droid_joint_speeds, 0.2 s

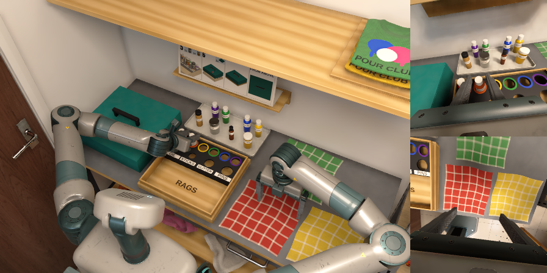R joints 100 48 -83 125 -76 98 -101, 476 -215 195, 0 0 -100, 0 -100 0, 128. L joints 90 53 -106 128 26 -72 92, 671 253 95, 79 0 -61, 0 -100 0, 41. Torso joints 625. Base. Camera -209 -431 1404, 52 37 -77, 51 -86 -7

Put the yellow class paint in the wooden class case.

[0.00, 0.00, 0.00, 0.00, 0.00, 0.00, 0.00, 0.00, 0.13, 0.06, 0.07, 0.09, 0.19, -0.03, -0.11, 0.68, 0.000, 0.000, 0.000, 0.00]
